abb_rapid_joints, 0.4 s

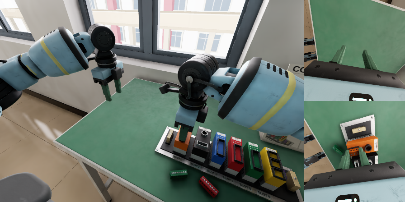R joints 125 2 -82 79 -89 98 -12, 508 57 108, 0 0 -100, 100 -2 0, 27. L joints 125 55 -76 91 91 -105 -55, 550 359 147, 1 0 -100, 100 -1 1, 53. Torso joints 324. Base. Camera 219 37 438, 73 34 -60, 42 -91 0
T_ROB_R: MoveAbsJ [124.8,1.9,-82.3,78.9,-89.3,97.9,-11.9], vmax, fine, tool0;
T_ROB_R: g_MoveTo 26.8;
T_ROB_L: MoveAbsJ [125.0,55.1,-76.4,90.7,91.4,-105.3,-54.5], vmax, fine, tool0;
T_ROB_L: g_MoveTo 52.9;
Set_torso [323.5];
Set_base [0.0,0.0,0.0];

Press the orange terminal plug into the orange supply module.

T_ROB_R: MoveAbsJ [124.6,1.8,-82.4,78.7,-89.1,98.0,-12.0], vmax, fine, tool0;
T_ROB_R: g_MoveTo 41.8;
